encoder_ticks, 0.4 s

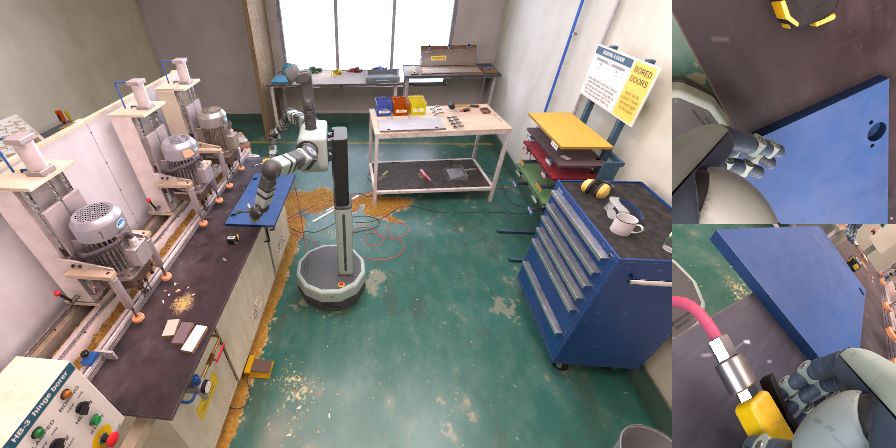R joints 98 57 -3 54 -47 -63 -102, 390 -496 883, -1 1 -100, 11 99 1, 27, tips 15 20 104, 18 61 105, 4 57 105, -9 56 101. L joints 131 58 -15 112 -26 -23 69, 413 271 964, 43 -90 -5, 2 -4 100, 81, tips 12 10 103, 18 -89 104, 3 -90 105, -10 -90 102. Torso joints 819. Base. Camera -118 1810 2047, 3 -79 -61, -100 0 -4
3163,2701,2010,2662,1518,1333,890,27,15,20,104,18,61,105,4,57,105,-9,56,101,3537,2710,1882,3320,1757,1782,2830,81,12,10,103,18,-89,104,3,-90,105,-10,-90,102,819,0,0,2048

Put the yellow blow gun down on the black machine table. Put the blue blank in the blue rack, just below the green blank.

3022,2713,2173,2564,1571,1287,852,12,11,59,85,17,38,97,4,46,100,-10,50,99,3536,2710,1882,3319,1756,1781,2830,81,12,11,103,18,-89,104,4,-90,105,-10,-90,102,819,0,0,2048
